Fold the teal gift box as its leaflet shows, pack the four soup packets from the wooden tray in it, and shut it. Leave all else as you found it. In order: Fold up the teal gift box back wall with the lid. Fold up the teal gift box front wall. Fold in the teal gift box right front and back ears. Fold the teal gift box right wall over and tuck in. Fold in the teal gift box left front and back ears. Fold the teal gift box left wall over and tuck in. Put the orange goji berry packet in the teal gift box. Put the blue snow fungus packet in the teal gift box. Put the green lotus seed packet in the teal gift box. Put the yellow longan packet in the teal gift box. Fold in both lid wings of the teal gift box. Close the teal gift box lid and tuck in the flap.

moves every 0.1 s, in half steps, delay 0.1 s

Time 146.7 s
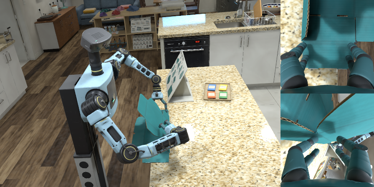C527 R509743592462545580453415525043t518471631i519530631m481530631r481471631e464714512 L505758673496587451400500507100t519558631i519442631m481442631r481559631e447669725

R471516511480476472500
R481516508487486485500 Lr500496501
R489518505
R492516503497498500500t502495502 L496520501498496501500
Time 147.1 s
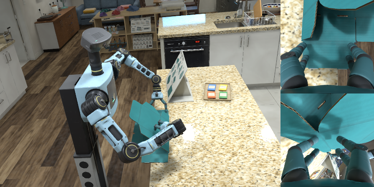C527 R505745593460560570436427526041t518473630i519530631m481530631r481471631e465713512 L505758673496587451400500508100t519558631i519442631m481442631r481559631e447669725

Rt502493502
Lr500495502
Rt502490502
Rt503489502
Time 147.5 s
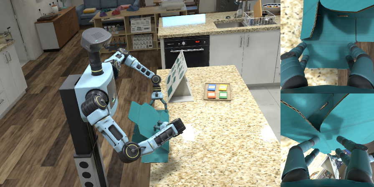C527 R505745593460560569435428525039t518475630i519530631m481530631r481471631e465713512 L505758673496587451400500508100t519558631i519442631m481442631r481559631e447669725

R495510503t503488502
Rt503488502 Lr500495502
Rt502487502 Lr500494502
Rt502486502
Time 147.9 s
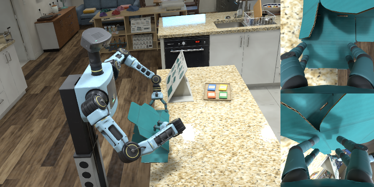C527 R505745594460560569435428525040t519474630i519530631m481530631r481471631e465713512 L505758673496587451400500508100t519558631i519442631m481442631r481559631e447669725

Rt502485502 Lm500501501
Rt502485502
Rt502484502
hold
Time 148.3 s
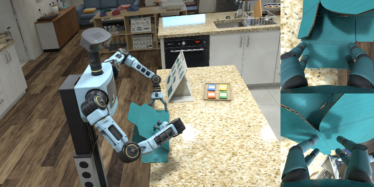C527 R505745594460560569435428525041t519473631i519530631m481530631r481471631e465713512 L504758673496587451400500508100t519558631i519442631m481441631r481558631e447669725

Rt502484502
Rt502483501
Lm500502501
Lr500495502
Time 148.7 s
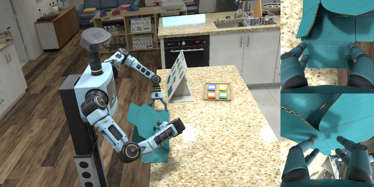C527 R505745593460560569436428525043t519471631i519530631m481530631r481471631e465713512 L504758673496587451400500508100t519558631i519442631m481441631r481558631e447669725

Rt501484501
Lm500503501
hold
hold
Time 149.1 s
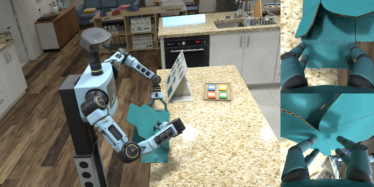C527 R505745593460560569436428525045t519469632i519530631m481530631r481471631e465713512 L504758673496587451400500508100t519558631i519442631m481441631r481558631e447669725

Rt501486500
hold
hold
Rt501488500
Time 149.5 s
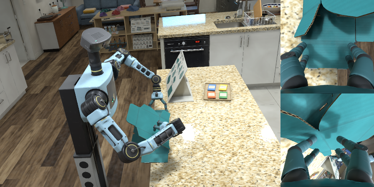C527 R505745593460560569436428526046t519468631i519530631m481530631r481471631e465713512 L504758673496587451400500508100t519558631i519442631m481441631r481558631e447669725

Lm500503501
Rt501489501
Rt501490501
Lm500504501
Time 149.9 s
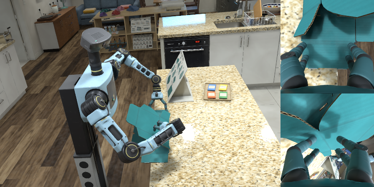C527 R505745593460560569436428526047t519467631i519530631m481530631r481471631e465713512 L504758673496587451400500508100t519558631i519442631m481441631r481558631e447669725

Rt501491501 Lr500494503
hold
Rt501492501
Lm500504500
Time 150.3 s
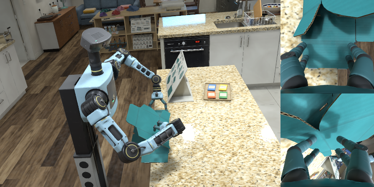C527 R505745593459560569436428526046t519468631i519530631m481530631r481471631e465713512 L505758673496587451400500508100t519558631i519442631m481442631r481559632e448669725

Lr500493502
Rt501492501
Lr500493501
Rt501493501
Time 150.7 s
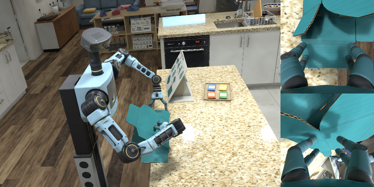C527 R505746593459560569436428526045t519468631i519530631m481530631r481471631e465713512 L505758673495587451400499508100t519558631i519442631m481442630r481559632e448670725

Lm500504502
L497520500
hold
Rt501494501
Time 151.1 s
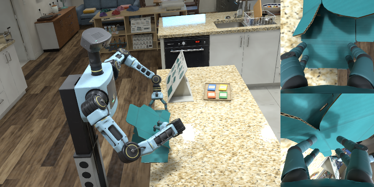C527 R505746593460561569436428526046t519468631i519530631m481530631r481471631e465713512 L505758673496587451400500508100t519558631i519442631m481442631r481559631e447669725

hold
Lr500492502
Rt501495501 Lm500504502
hold
Lm500505502
Rt501495500
hold
Rt501496500
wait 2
Lr500491503
Rt501497501
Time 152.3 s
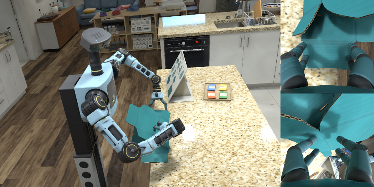C527 R505746593460560569435428526045t519469631i519530631m481530631r481471631e465713512 L505758673496587451400500507100t519558631i519442631m481442631r481559631e447669725

hold
hold
hold
hold
Rt501497501
Lr500490502
hold
hold
Rt501498500
Lr500490503
Lr500489503
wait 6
Lr500488503
hold
hold
Rt501499501
hold
hold
R520492498511516526500 Lm500506502
R544480493521532551500
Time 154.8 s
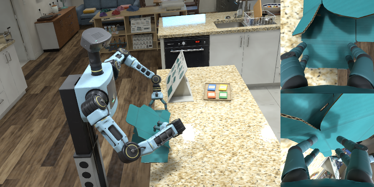C527 R505746593460560569436428526044t519470631i519530631m481530631r481471631e465713512 L505758673496587451400500508100t519558631i519442631m481442631r481559631e447669725

R567478487529548570500
R580482485528554575500 Lr500488503
R582494481521556576500e510502522
R582502477512556572500t500506500i500495500m500494500r500506500 Lm500506501
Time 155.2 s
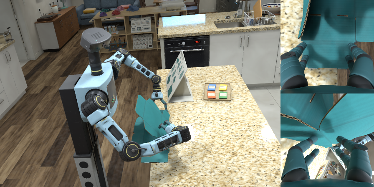C527 R515742591461535585472407525045t519469632i519530631m481530631r481471631e467714516 L504758673496587451400500507100t519558631i519442631m481441631r481558631e447669725

R570508461502550562500t499506499
R557510438493540549500t499507499i500495500
R540510411486528532500t499507499i500495500m500494500r500506500 L497520500r500487503
R526508391479518519500i500495500m500494500r500506500 L497518500m500506502
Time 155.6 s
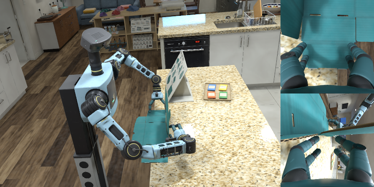C527 R526743584475523594510404527034t519475631i519526631m481525631r481476631e467713515 L505758673496587451400500507100t519558631i519442631m481442631r481559631e447669725

R514506378478510510500t500505500i500495500m500494500r500506500 L497516500
R505504372477506506500t500505500i500495500m500494500r500506500 L497512500
R494502373481502504500t500504500i500495500m500494500r500506500 L497508500m500507502
R477500377484502501500t500505500i500495500m500494500r500506500e474472438 L497502500r500487502
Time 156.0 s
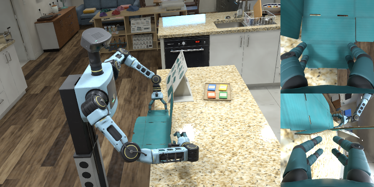C527 R528744564479533592518409537022t518482631i519520631m481518631r481483631e465709506 L504758673496587451400500507100t519558631i519442631m481441631r481558631e447669725

R453498391t500505500i500495500m500494500r500506500e453478433 L497492500
R427496407494500502500t500505500i500495500m500494500r500506500 L497480500
R403496431t500505500i500495500m500494500r500506500 L496464498r500492501
R391496452t500505500i500495500m500494500r500506500 L496454498m500498500r500505500
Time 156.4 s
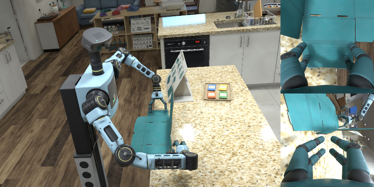C527 R521744547480538590520411542010t518488631i519514631m481511631r481489631e455706494 L505756673496587450400499507100t519558631i519442631m481447632r481547633e447666726

R413498473t500505500i500495500m500494500r500506500 L497464500m500495499r500510499
R448498488t500505500i500495500 L497480500r500511498
Rt500504500i500495500
Rt500503500i500495500m500497499 Lm500498499
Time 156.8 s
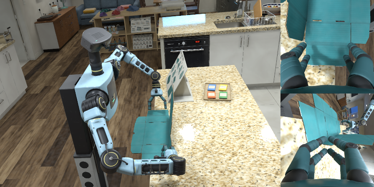C527 R508743542479539590520412542000t518494631i519509631m481507632r481493632e445704488 L504751673497587450400500506100t519558631i519442631m481444632r481556632e446663726

Rt500503499i500495498m500492497r500508497 L500500500
Rt500513493i500481490m500478488r500521488
Rt500507497i500490495m500487494r500512494
Rt500503499i500496498m500493497r500506497
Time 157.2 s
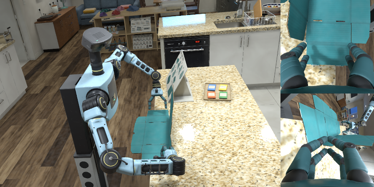C527 R508744542479538590520412542000t518496631i519507631m481506632r481495632e445704488 L505751673497587450400500506100t519558631i519442631m481442631r481558631e446663726

R495502496t500502499m500494497
R495502496i500496498r500506497
Ri500496498m500494497r500506497
Rt500502499m500494497 L497500500
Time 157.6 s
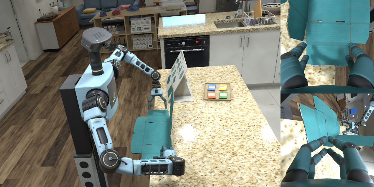C527 R508744542479538590520412542000t518495631i519508631m481506632r481494632e445704488 L504751673497586450400500506100t519558631i519442631m481442631r481558631e446663726

R496500498
Rm500495497r500505497
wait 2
B494503500
B483507500
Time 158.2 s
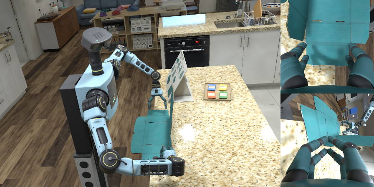C527 R508744542479538590520412542000t518495631i519508631m481506631r481494631e444704488 L504751673497587450400500506100t519558631i519442631m481442631r481558631e445663726

B470513500
Rt500502499 B459518500
Rm500496498r500504498 B450522500
Ri500497498 B445525500
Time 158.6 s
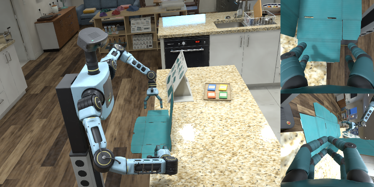C527 R494744548479538590520411542000t518495631i519507631m481506631r481494631e428704496 L491751680496587450400500506100t519558631i519442631m481442631r481558631e430662734

B442526501
B443525501
B448523500
B456520500
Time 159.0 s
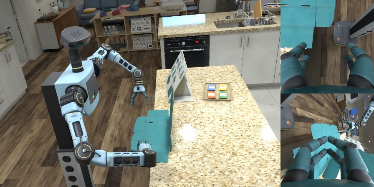C527 R471744561479538590520412542000t518495631i519508630m481506631r481494631e407704509 L468751693497586450400500506100t519558631i519442631m481442631r481558631e407663747

B465515500
B477509500
Rm500496498 B490504500
hold
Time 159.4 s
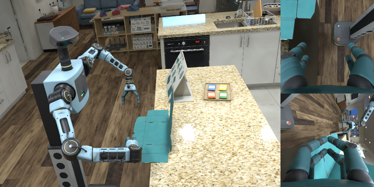C527 R458743568479538590519412542000t518495631i519508630m481506631r481494631e396704514 L455751700497586450400500506100t519558631i519442631m481442631r481558631e397663752

hold
hold
hold
hold
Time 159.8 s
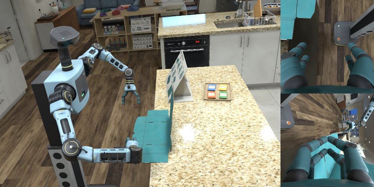C527 R460744567479538590520412542000t518495631i519508630m481506631r481494631e397704514 L456751699496587450400499506100t519558631i519442631m481442631r481558631e397663752

Rr500503498
Rm500497498
hold
hold
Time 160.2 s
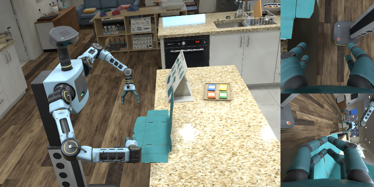C527 R459744568479538590520412542000t518495631i519508630m481506630r481493630e397704514 L456751699497586450400500506100t519558631i519442631m481442631r481558631e397663752

hold
hold
R493502505495506482500 L517500471508526490500t500495500i500506500m500506500r500494500
R490506507489512464500 L539500444518550480500t500489500i500512500m500512500r500488500
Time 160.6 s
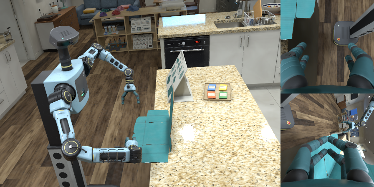C527 R459744568479538590520411542000t518495631i519508630m481507630r481494630e396704514 L456751699497587450400500506099t519558631i519442631m481442631r481558631e398664752

R488508511486516449500 L559500420524570471500t500489500i500512500m500512500
R486508512484518443500 L564500414529576468500t500489500i500511500m500512500r500489500
R485508513485518440500 L566500412529578465500t500489500i500512500m500512500r500489500
R484510511485520440500 L567500411529578465500t500489500i500512500m500512500r500489500
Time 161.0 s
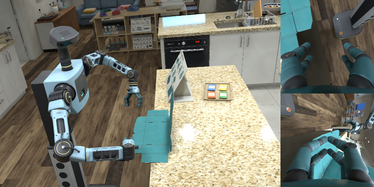C527 R458746569498549587500413549000t518495631i519508630m481507630r481494630e384700508 L464752687493593463411511543074t519545631i519455631m481455631r481546631e407684746

R483510514485520440500 L565500411529578465500t500489500i500512500m500512500r500489500
R485510513483520441500e433460481 L563500409529578465500t500498500i500502500m500502500r500498500
R485510513483518441500e436468489 L562500410529580465500t500491498i500514498m500514498r500486498
R485512513484518443500e436482499 L562500410528580466500t500496500i500505500m500504500r500495500
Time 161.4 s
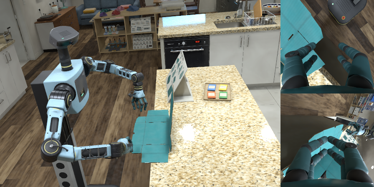C527 R457748571525553581477422558000t518495631i519508630m481507630r481494630e372694505 L475752674499598480441515579053t519535631i519465631m481466631r481536631e421696734

R484512516486518442500e430500512 L562500410528580466500t500496500i500504500r500495500
R484512516485520440500 L562500410528578466500t500490498i500514497m500514497r500486497
R484512516485520440500 L563502409524570468500t500501500i500499500m500499500r500500501
R485514513483520441500 L566502405520560473500t500502500r500502500
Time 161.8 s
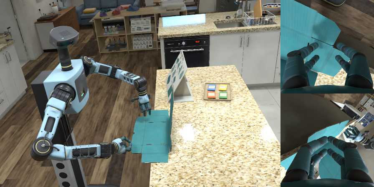C527 R455750574549547573460437567000t518495631i519508630m481507630r481494630e360696508 L486752659511599493483509598034t519526630i519476630m481476630r481525630e433699721

R484518519485520447500 L569502400515544480500
R484526526485518454500 L573504395511528488500
R481540543489514464500 L573508398
R478556559492510474500 L567512404502506496500
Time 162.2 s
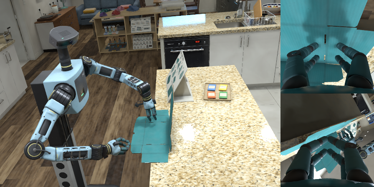C527 R453753577568535564452457576000t518495631i519508630m481507630r481494630e346706524 L498753643519598498507500600043t519530631i519471631m481471631r481530631e443699703

R474568574e472556596 L550520426
R472574586e486548588 L535526449
R473576587e491542589 L519528472
R474574584e485542628 L508528490
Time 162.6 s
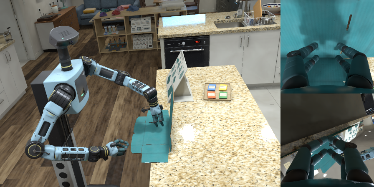C527 R450764588574530561451463579000t518495631i519508630m481507630r481494630e342715540 L506756631520598499509499600044t519530631i519470631m481470631r481530631e446698690

R496556564e498540623 L502524499
R528532537e523538582 L500520503
R558512513 L498516501
R575500496 L498520501
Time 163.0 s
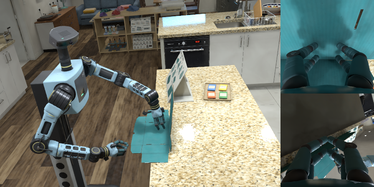C527 R450772598574530561450463579000t518495631i519508630m481507630r481494630e344722556 L507759630521598498509500600044t518530631i519470631m481470631r481530631e446699688

R563484492506490513500 L498522501
R537464494515480529500 Lt500500501
R515450497523470543500 Li500499501
R508446497530468550500
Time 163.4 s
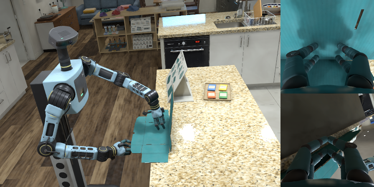C527 R459769597567533567449455573000t518495631i519508630m481507630r481494630e353724547 L507759630520598498509500600044t518530630i519471630m481470631r481530631e446699688

R510448498537468552500
R514450500539470553500 Li500499502
R520450501543476551500
R524450500547482550500 L498520504499502498500t500500501
